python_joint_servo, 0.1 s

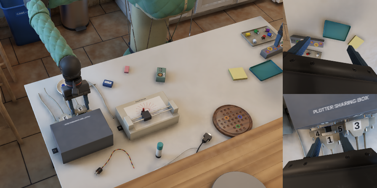R joints 105 93 -104 97 87 -71 5, 655 -793 64, 34 -1 -94, -1 -100 0, 54. L joints 100 46 -87 101 98 -98 56, 781 216 201, 0 0 -100, 0 -100 0, 110. Torso joints 443. Camera 1605 -1053 1283, -57 33 -75, 46 89 5
right.servo_j([1.832, 1.632, -1.811, 1.697, 1.523, -1.238, 0.086])
right.gripper.move(0.054)
left.servo_j([1.743, 0.804, -1.517, 1.764, 1.719, -1.718, 0.975])
left.gripper.move(0.110)
torso.move(0.443)

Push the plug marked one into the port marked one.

right.servo_j([1.828, 1.618, -1.810, 1.684, 1.526, -1.234, 0.087])
right.gripper.move(0.044)
